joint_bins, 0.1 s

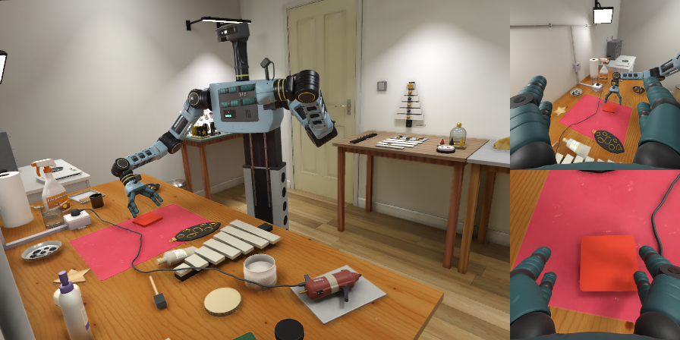R joints 10 39 -6 76 82 -84 2, 457 -302 55, 9 66 -74, 98 -18 -4, 105, tips 19 -61 131, 19 61 131, -19 61 131, -19 -61 131. L joints 49 41 -5 80 -57 89 -143, 529 227 512, 13 -99 -7, -99 -12 -2, 112, tips 19 66 131, 19 -66 131, -19 -66 131, -19 66 131. Torso joints 786. Base. Camera 1343 714 568, -84 -45 -29, -45 89 -7

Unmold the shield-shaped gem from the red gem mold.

127 127 127 127 127 129 128 239 128 128 128 128 128 128 128 128 128 128 128 128 128 128 128 128 128 128 128 255 128 128 128 128 128 128 128 128 128 128 128 128 128 128 128 128
